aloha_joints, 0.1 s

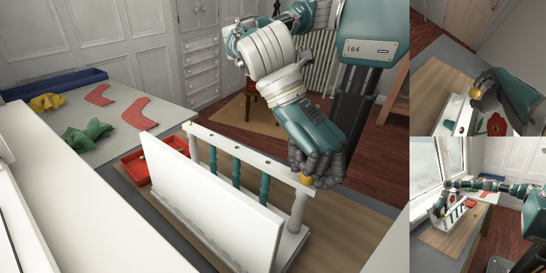R joints 82 18 -76 65 102 -68 -41, 624 62 208, -1 0 -100, 12 99 0, 30, tips 15 24 125, 24 69 125, 6 70 126, -10 41 66, -22 39 59. Torso joints 712. Base. Camera 952 134 484, -59 -59 -55, -68 73 -5
[1.427, 0.317, -1.324, 1.135, 1.773, -1.195, -0.715, 0.32, 0.015, 0.024, 0.125, 0.024, 0.069, 0.125, 0.006, 0.070, 0.126, -0.010, 0.041, 0.066, -0.022, 0.039, 0.059, 0.712, 0.000, 0.000, 0.000]

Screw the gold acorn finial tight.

[1.434, 0.178, -1.264, 0.855, 1.886, -1.450, -1.205, 0.20, 0.015, 0.031, 0.125, 0.024, 0.062, 0.126, 0.006, 0.061, 0.126, -0.010, 0.040, 0.067, -0.021, 0.039, 0.059, 0.712, 0.000, 0.000, 0.000]
